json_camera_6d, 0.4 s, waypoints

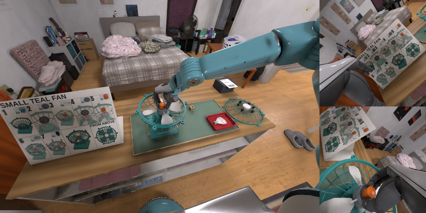R 14 -9 509, 1 70 71, -74 -47 48, 32, tips 14 23 124, 24 70 126, 7 70 125. L -467 144 184, 0 70 72, 25 69 -68, 96, tips 15 12 123, 21 -106 124, 4 -106 125. Base. Head -14 46. Camera 549, 0 -70 -72
{"right": {"position": [0.014, -0.009, 0.509], "rotation": [-0.672, 0.534, -0.513, -0.740, -0.472, 0.479], "gripper": 0.032, "thumb": [0.014, 0.023, 0.124], "index": [0.024, 0.070, 0.126], "middle": [0.007, 0.070, 0.125]}, "left": {"position": [-0.467, 0.144, 0.184], "rotation": [0.969, -0.178, 0.172, 0.247, 0.694, -0.676], "gripper": 0.096, "thumb": [0.015, 0.012, 0.123], "index": [0.021, -0.106, 0.124], "middle": [0.004, -0.106, 0.125]}, "base": [0.000, 0.000, 0.000], "head": [-0.250, 0.799]}

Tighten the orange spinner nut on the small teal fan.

{"right": {"position": [0.013, -0.011, 0.511], "rotation": [-0.193, 0.703, -0.685, -0.981, -0.133, 0.140], "gripper": 0.032, "thumb": [0.015, 0.023, 0.124], "index": [0.024, 0.070, 0.126], "middle": [0.007, 0.070, 0.125]}, "left": {"position": [-0.468, 0.144, 0.184], "rotation": [0.969, -0.178, 0.172, 0.247, 0.694, -0.676], "gripper": 0.096, "thumb": [0.015, 0.012, 0.123], "index": [0.021, -0.106, 0.124], "middle": [0.004, -0.106, 0.125]}, "base": [0.000, 0.000, 0.000], "head": [-0.250, 0.799]}
